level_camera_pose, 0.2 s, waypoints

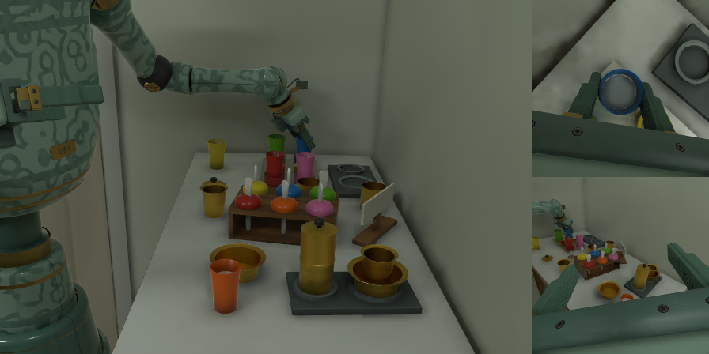R -235 157 660, 75 7 66, 64 -35 -69, 110. L 116 435 1432, 49 83 27, 47 1 -88, 47. Base. Camera 1326, 1 35 94, 100 -2 0
R441539415575507566564465431110 L529609608549583527547501412047 B500500500

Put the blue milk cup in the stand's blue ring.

R442539415 L529609608549583527547501412044
